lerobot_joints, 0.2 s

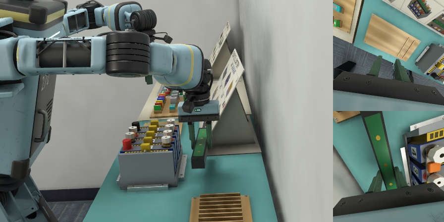R joints 106 19 -109 82 93 -71 -18, 516 -85 93, 1 0 -100, -99 15 -1, 33. L joints 117 72 -102 125 -87 87 -120, 371 334 204, -1 0 -100, 13 -99 0, 36. Torso joints 485. Base. Camera 440 -1474 572, -1 97 -26, 100 -1 -9
{"right_j1.pos": 105.7, "right_j2.pos": 18.6, "right_j3.pos": -109.3, "right_j4.pos": 82.0, "right_j5.pos": 92.9, "right_j6.pos": -70.7, "right_j7.pos": -18.4, "right_grip.pos": 30, "left_j1.pos": 116.8, "left_j2.pos": 71.7, "left_j3.pos": -102.1, "left_j4.pos": 124.7, "left_j5.pos": -87.4, "left_j6.pos": 87.3, "left_j7.pos": -120.1, "left_grip.pos": 33, "t1.pos": 484.7, "forward.pos": 0.0, "left.pos": 0.0, "turn_left.pos": 0.0}

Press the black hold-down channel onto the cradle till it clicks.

{"right_j1.pos": 110.2, "right_j2.pos": 19.8, "right_j3.pos": -107.4, "right_j4.pos": 89.1, "right_j5.pos": 95.2, "right_j6.pos": -74.4, "right_j7.pos": -13.8, "right_grip.pos": 21, "left_j1.pos": 116.6, "left_j2.pos": 71.7, "left_j3.pos": -102.2, "left_j4.pos": 124.6, "left_j5.pos": -87.6, "left_j6.pos": 87.2, "left_j7.pos": -120.2, "left_grip.pos": 33, "t1.pos": 485.4, "forward.pos": 0.0, "left.pos": 0.0, "turn_left.pos": 0.0}
